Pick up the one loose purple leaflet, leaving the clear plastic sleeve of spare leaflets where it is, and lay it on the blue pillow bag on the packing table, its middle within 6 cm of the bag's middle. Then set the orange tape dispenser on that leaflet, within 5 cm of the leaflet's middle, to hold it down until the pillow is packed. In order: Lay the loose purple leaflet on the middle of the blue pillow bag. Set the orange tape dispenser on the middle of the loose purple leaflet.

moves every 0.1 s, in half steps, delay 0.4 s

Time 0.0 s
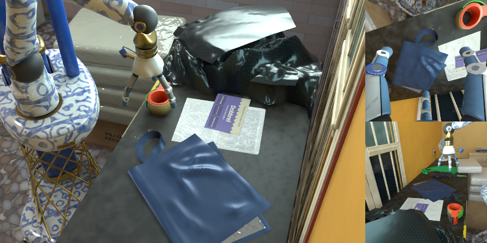C544 R469702490500600501591499542142t500418647i571541647m429541647e392616507

hold
R509506506499498498500t500505500i496498500m504498500
R523514519497496495500
R542526530494494490500t500504500i496498500m504498500
R557538543492492486500t500503501i495497502m505497502
R567544552491488482500t500512503i484491504m516491504
R575546557490488480500t500501501i497498501m503498501
R578548558489488479500t500507501i490494501m510494501
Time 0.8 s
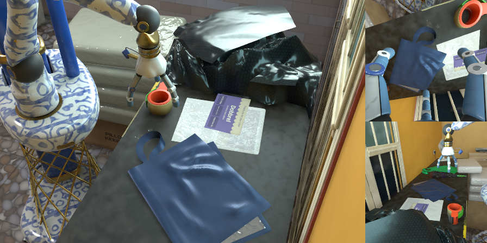C544 R472703492502600500590498543139t500422647i567539647m433539647e393617507

R579548560489488479500t500494498i509505497m491505497
R576548559489488479500t500495498
R578548558489488479500
R578550558489486479500
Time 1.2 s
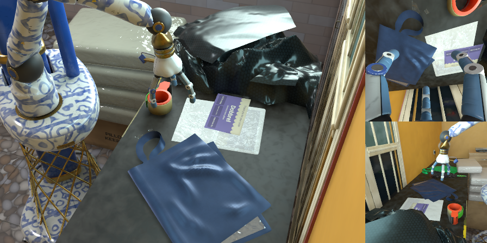C544 R488714504515599493586491551121t500429649i558534650m442534650e401620507

R578548558489488479500
R575548557489488479500
R575546557489488479500
R568542550494490483500
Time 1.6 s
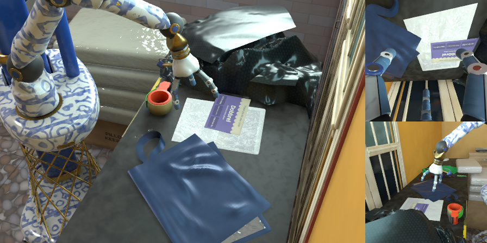C544 R505725516529595487579484559135t500424647i565538647m435538647e413625511

R556534541495494489500
R536520525498496492500
R516508511
hold
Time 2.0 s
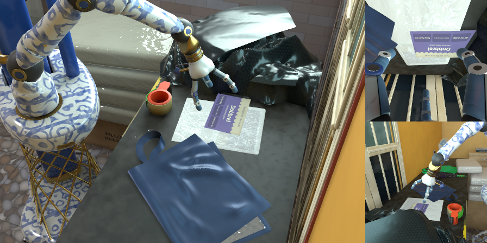C544 R521735529543589484571478567136t500424647i566538647m434538647e426634519

hold
R502500499
R510510496
R521526492
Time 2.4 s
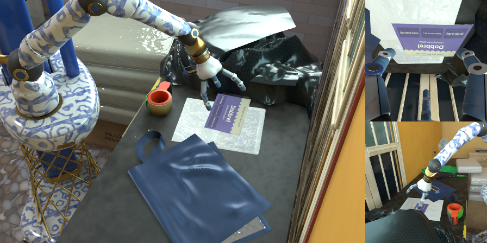C544 R527739533547587484568477569136t500424647i566538647m434538647e432640524

R532542487
R540552485
R537556484499500498500
R532552487
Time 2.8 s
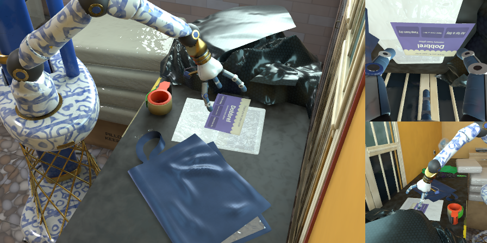C544 R529741533547587484568476569136t500424647i566538647m434538647e432641524

R521540492
R511530495
R503522498
R500520500
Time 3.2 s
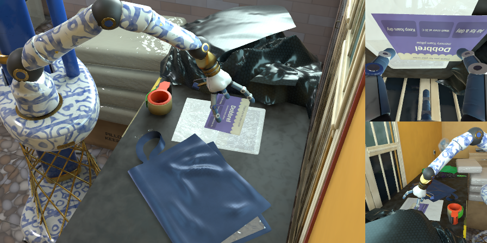C544 R537752530547587483568477569136t500424647i566538647m434538647e440651523

R500512500
hold
hold
Ri502498500
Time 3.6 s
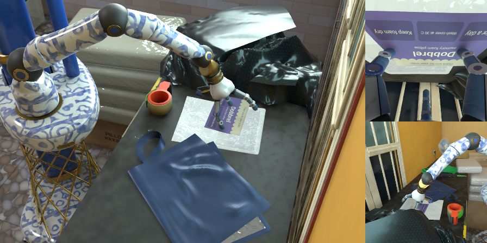C544 R539758529547586483568476569136t500424647i566539647m434538647e443658524

hold
Rt500502500i500498500m501499500
Rt500511502i488491503m513493503
R498508501t500521503i475484504m526485504
Rt500529502i463477501m536480501
R497508499t500525500i468479499m529483498
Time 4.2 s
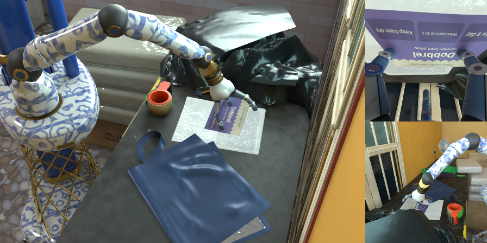C544 R539759529547587484568476569136t500424647i565539647m434538647e443658523

Rt500519498i477484495m520488495
R498502501t500521494i484489492m514491492
R498502501t500513495i495496495m504497495
R498500501t500504498i502501499m498501499
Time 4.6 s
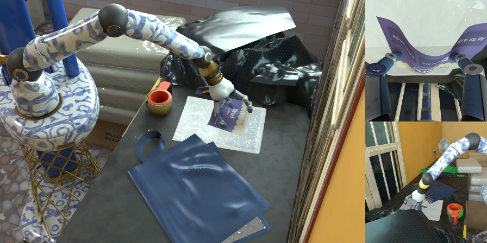C544 R539759529547587484568476569091t500442649i545529650m457525651e444658524

R498500501t500487502i516509503m484509503
R497500502t500494502i511506503m490506503
Rt500491501i514507502m487508502
R497502499t500497501i507503501m495503501
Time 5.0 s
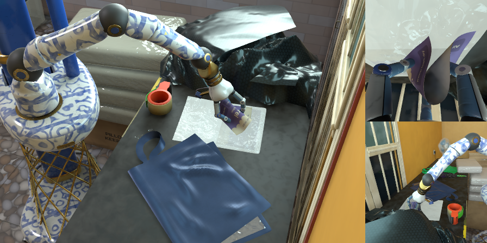C544 R538760529547586483568476569038t500467644i521512643m479512643e444658525

R497504499t500491501i512506501m492505500
Rt500494501i508503501m496502500
R497504502t500488500i513506500m492504500
Rt500493500i509503500m497502500
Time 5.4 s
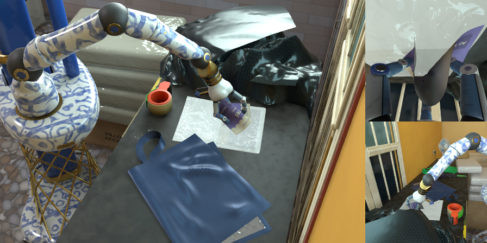C544 R538760529548586483568476569063t500459646i533520646m466520646e443658525

R496506500t500493500i510503500m497502500
R496508500t500503500i497496500m505497500
R494508501t500513499i485489498m516491498
Rt500523496i473482493m527484493
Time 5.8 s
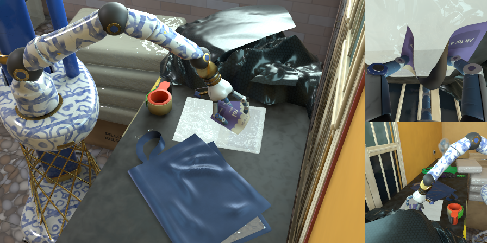C544 R537760529548586483568476569077t500453647i540524647m460523647e443657525

R496508500t500528493i468479488m531482488
Rt500524494i475484490m524486490
R497502502t500512498i490494498m510494498
R497502502t500503501i500500503m500500503
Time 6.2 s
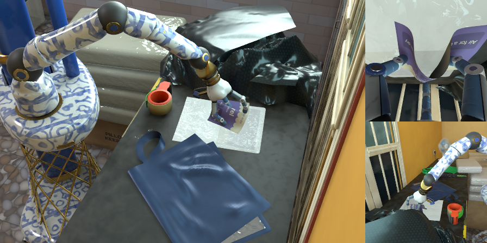C544 R536760530548586483568476569076t500451647i539525646m462522646e443657526

Rt500493504i511506507m489506507
R497500502t500488505i517510508m483509508
Rt500489504i518510507m483510506
R497502499t500462503i509505504m492505503
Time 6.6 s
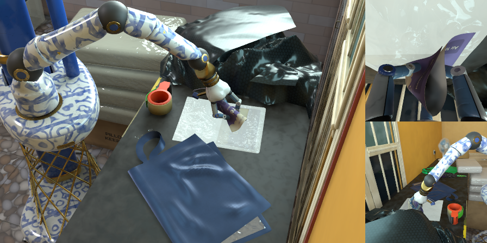C544 R536761530547586483568476569010t500481640i508505636m491505637e443657526

R497502499t500472501
R496504500t500481500i499498501m503498500
R494510499t500495499
R494510499t500503500i496497500m503497500
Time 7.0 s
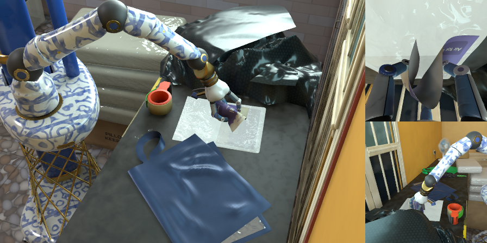C544 R535762530547586483568476569038t500471646i522513645m477514646e443656527

R496510500t500508501i496497500m503497500
Rt500511501m503498500
R498508501t500511501
Rt500511500
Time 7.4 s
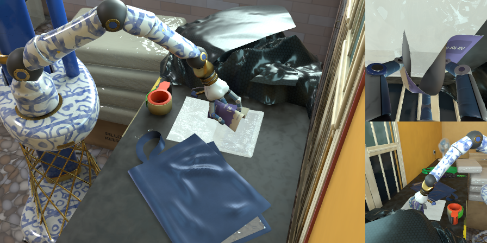C544 R534761530547586483568477570052t500454646i524514647m476514646e442655527

Rt500511500
Rt500503499i493495497m506496498
Rt500511496i481488491m518489492
Rt500518491i472483483m528484484
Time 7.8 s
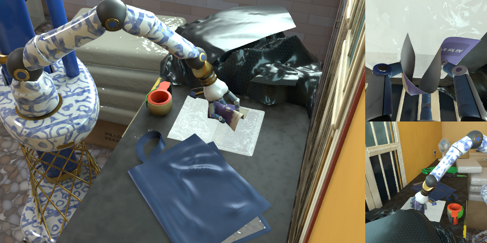C544 R533761530547586482568477570039t500465646i520512647m479512646e442655527

Rt500519491i477486484m524486484
Rt500509496i488493493m513494493
Rt500503500i491498497m509498497
Rt500499502i496500500m504501500
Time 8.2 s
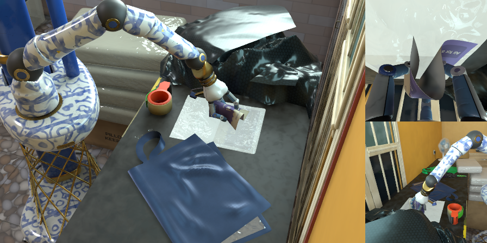C544 R533762531547586483568477569022t500474645i513508644m485508644e442655527

Rt500497502i499502501m502502501
Rt500497502i500502502m501503501
R500500500t500496503i501503503m500503502
Rt500496502i502503503m499503502
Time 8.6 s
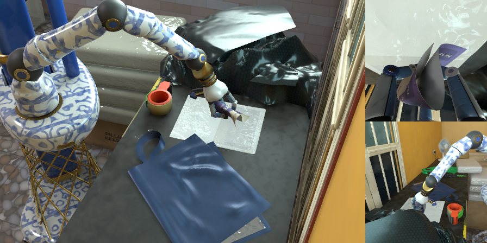C544 R534762531547586483568476569001t500485641i504500640m494500641e442656527

Rm498502502
hold
Rm499501501
R500494500t500500501i502501501m499501501
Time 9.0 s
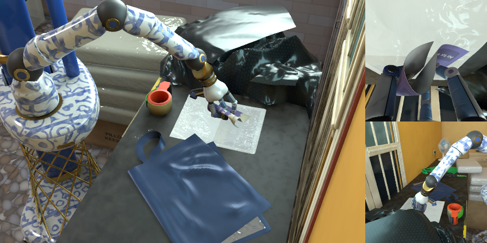C544 R534762530547586483568476569007t500481644i506502643m492503643e442655527

R500486500t500502501i505503502m497502501
R500476500t500503501i508504502m495503501
R499464498t500504501i508504502m495503501
R499446498t500503500i507503501
R500428496
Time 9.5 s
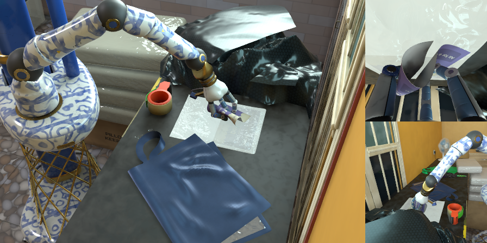C544 R534762531547586483568476569011t500478645i507504644m490505645e442655527

R501418486i501501500
R500416474
R501426467i499500500
R502442466
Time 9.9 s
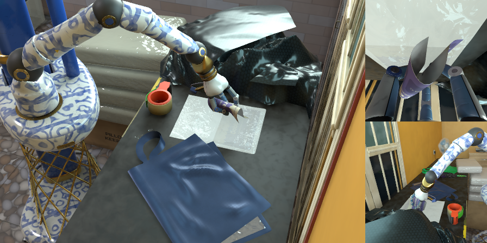C544 R534755530548586483568476569018t500481647i514508647m486508647e439651525

R503466475
hold
hold
hold
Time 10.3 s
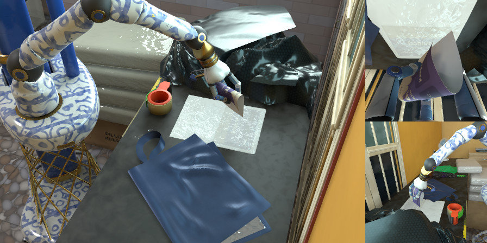C544 R534736526548586483568476569020t500482647i516510647m485509647e434643520

hold
hold
R491500482500502500500
R484500463
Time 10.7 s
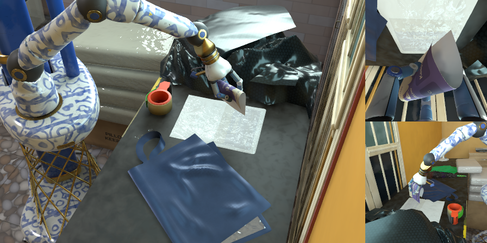C544 R534732522548586483568476569020t500482647i516509647m485509647e433642517

R475500440500504500500
R467502424
R464502414500504500500
R461502406501506502500
R460502405501506502500
